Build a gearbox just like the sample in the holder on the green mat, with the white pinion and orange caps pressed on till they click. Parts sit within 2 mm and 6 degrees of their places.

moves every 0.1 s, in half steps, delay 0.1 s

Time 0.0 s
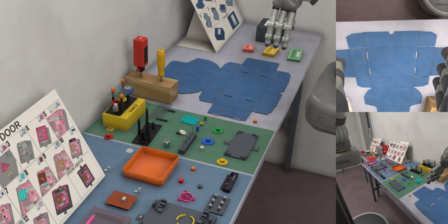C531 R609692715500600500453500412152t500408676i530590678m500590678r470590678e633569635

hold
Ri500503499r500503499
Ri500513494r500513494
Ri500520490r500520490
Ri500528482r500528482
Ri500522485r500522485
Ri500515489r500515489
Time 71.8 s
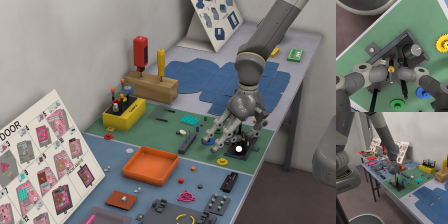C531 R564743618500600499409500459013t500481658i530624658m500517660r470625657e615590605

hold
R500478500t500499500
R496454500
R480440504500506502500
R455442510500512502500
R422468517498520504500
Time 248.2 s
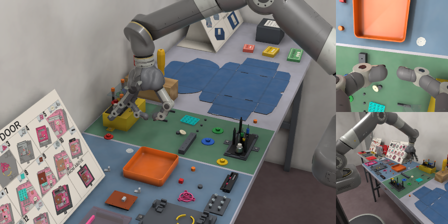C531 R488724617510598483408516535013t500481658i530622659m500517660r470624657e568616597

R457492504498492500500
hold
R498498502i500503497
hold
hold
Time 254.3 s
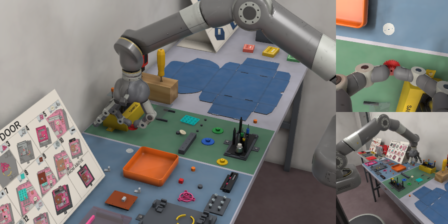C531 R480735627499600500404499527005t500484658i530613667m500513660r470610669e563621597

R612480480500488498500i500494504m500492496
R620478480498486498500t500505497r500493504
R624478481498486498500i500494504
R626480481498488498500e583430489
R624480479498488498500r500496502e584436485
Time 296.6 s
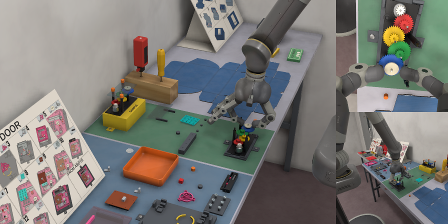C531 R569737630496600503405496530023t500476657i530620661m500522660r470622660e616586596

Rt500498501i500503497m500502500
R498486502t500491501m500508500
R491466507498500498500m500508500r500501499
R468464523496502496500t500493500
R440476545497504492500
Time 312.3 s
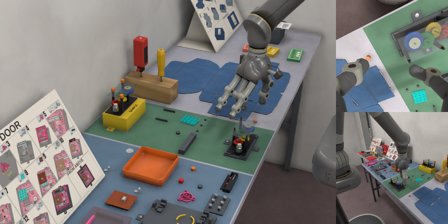C531 R574724645499600500418499442064t500449676i530625657m500536665r470625657e628585599

R532554573500548498500t500512484m500489498e498536564
R520572548502530500500t500512487m500488500
R508572521502516500500t500509492m500490500
R501556506t500507497m500495500
R500536500t500505499m500497500
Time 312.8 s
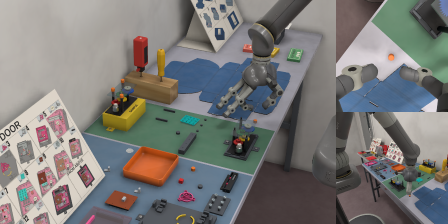C531 R580740660500600499404500472030t500467658i530625657m500521660r470625657e627594615

Rt500504501
R500502498t500504501
R500498500502500500500t500507501
hold
R498500500t500506500
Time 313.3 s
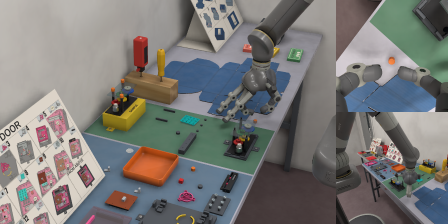C531 R580743659500600500404500472022t500474658i530625657m500519660r470625657e625596618

Rt500500499m500499499
R500512500t500501499i500498502m500496498r500498502
R500530500t500499500i500499500m500499500r500500501
R500536500t500502499i500499501m500497499r500499501
R500532500t500501500i500501499m500502501r500501499
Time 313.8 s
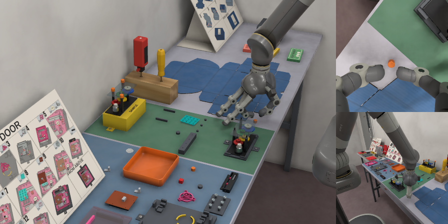C531 R580747659500600500404500472017t500476658i530623659m500517659r470625657e624598619

R500518500t500503500i500504496
Ri500503497
Rr500503497
Ri500503497
Rt500502500i500502498m500498500r500502498
Rt500505500m500495500
hold
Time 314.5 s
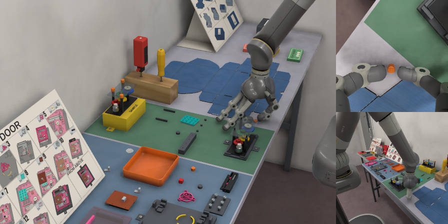C531 R580751660500600500404500472015t500480658i530622659m500518660r470622659e622600622

Rt500504500i500503497m500495500
Rt500504500m500495500
Rm500495500
Rt500500499m500498499
Rt500501498i500501499m500496497r500500499
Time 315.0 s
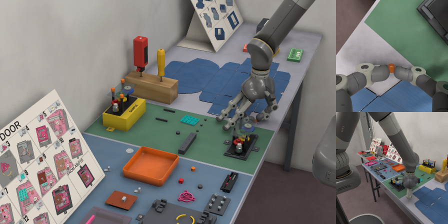C531 R580750660500600500404500472005t500484658i530621661m500513661r470622660e622600622

Ri500499501r500498502
R498488498t500504498i500497502m500495498r500497503
R497468494i500497502r500498502
R486450481500498500500i500496503m500495498r500497503
R471440461500494500500t500505498i500492506m500493497r500495504
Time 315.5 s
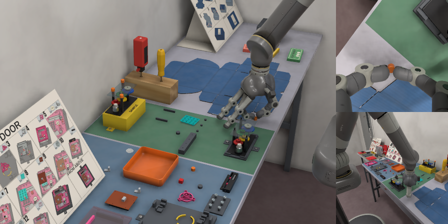C531 R579746659500600500404500472005t500484658i530617664m500512660r470618663e623598620

R461438446500492500500m500492496r500494504
R451438435500492500500i500492505r500494504
R453442436498494498500i500494504
R457448444498494500500t500506497i500495503r500493504
R467470459498494500500i500494503r500493504
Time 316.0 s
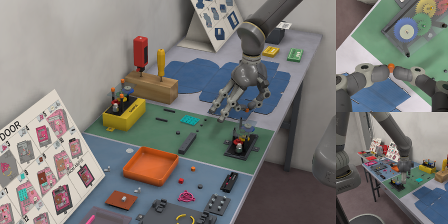C531 R568729643500600501406500466004t500484658i530607671m500512660r470610669e622588604

R480494472i500496502r500493504
R489506485i500496502r500493504
Ri500495502r500494503
hold
hold
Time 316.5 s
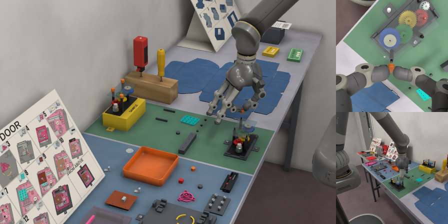C531 R564727638500600500407500464004t500484658i530598675m500512660r470599675e621587600

R498514500496500500500i500496502r500497501
R498528500492500497500
R500526502
R500516504498500500500
R500508502
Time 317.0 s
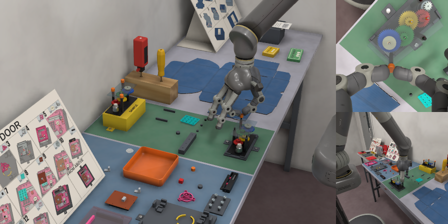C531 R564732638501600496407500464004t500484658i530594677m500512660r470595676e619590606

R500508502
hold
R500502500
hold
hold
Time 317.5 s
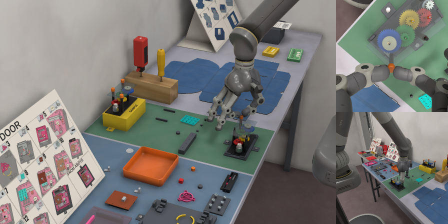C531 R564733638501600496407500464004t500484658i530594677m500512660r470595676e619590607

R500504500498500502500
R500508500497500506500
R502510500497500506500
R502512500497500506500
R502514500497500508500
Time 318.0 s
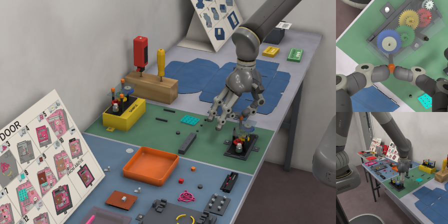C531 R564734638498600495407496464005t500484658i530594677m500512660r470595676e620590608

R502516500497500508500
R502516500
hold
hold
R500508500
R500504500
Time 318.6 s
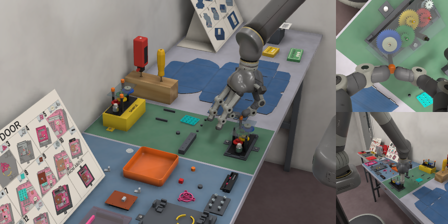C531 R564735638494600494407492463005t500485657i530594677m500513659r470595676e623591609

R500500500
R500496500
R500496500e508500505
Re505500507
hold
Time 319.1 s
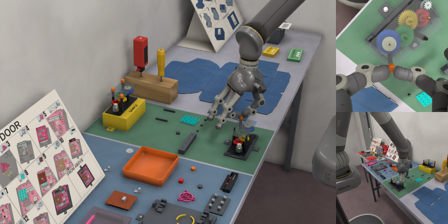C531 R564734638494600494407492464004t500485658i530594677m500512660r470595676e624590609

hold
R500500500t500504498m500493497r500499500
R500502500t500501499m500498499
R500504500t500499500m500501500r500501500
Rt500498500m500502500r500501500
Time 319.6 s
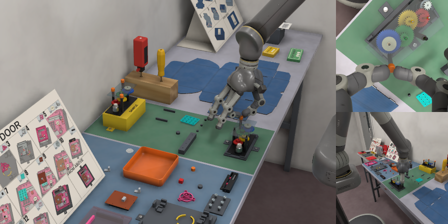C531 R564734638494600494407492464004t500484658i530594677m500512660r470594676e624590609

Rt500496500m500504500
Rt500496500m500504500
R500500500
Rt500506500i500530480m500495500r500529481
Rt500506500m500495500
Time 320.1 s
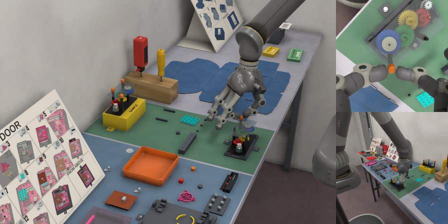C531 R564734638494600494407492464012t500481658i530594677m500516660r470596676e623591609

Rt500506500m500495500
Rt500500499m500499499
R500500500t500501498i500501499m500495497r500501499
Rt500502497i500497503m500494496r500496503
Rt500503498i500496504r500494505
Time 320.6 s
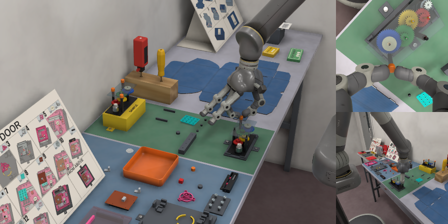C531 R564734638494600494407492464006t500484658i530623657m500513660r470624658e624590609

R500498500i500495505m500495498r500492506
R500496500i500492506r500492506
R500496500t500504498i500492506m500494497r500492506
R500496500t500505497i500492506m500493496r500492505
Ri500492505m500492496r500492505
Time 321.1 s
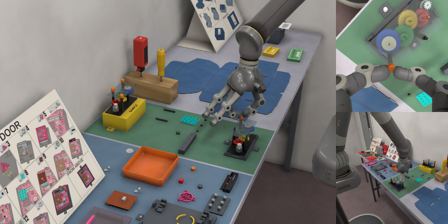C531 R564734638494600494407492464005t500484658i530615665m500512660r470614666e624590609

Ri500492505r500492505
Ri500492505r500492505
Ri500492505r500492505
Ri500492505r500492504
R500502500
